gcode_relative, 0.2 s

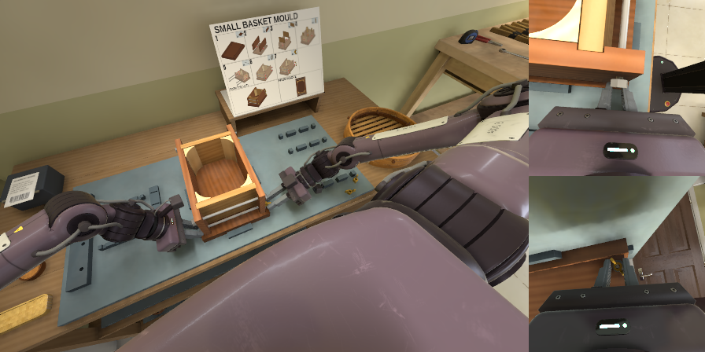R 336 -219 67, 17 85 -51, -96 26 11, 21. L 382 8 69, -10 -49 -87, -98 19 0, 16. Base. Head -35 56. Camera 113 -44 639, 46 -32 -83, -57 -82 0

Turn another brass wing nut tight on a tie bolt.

T1 G91 G1 X0.3 Y0.3 Z0.0 A0.0 B0.0 C0.0 S17.8
T2 G91 G1 X0.0 Y0.0 Z0.0 A0.0 B0.0 C0.0 S0.0
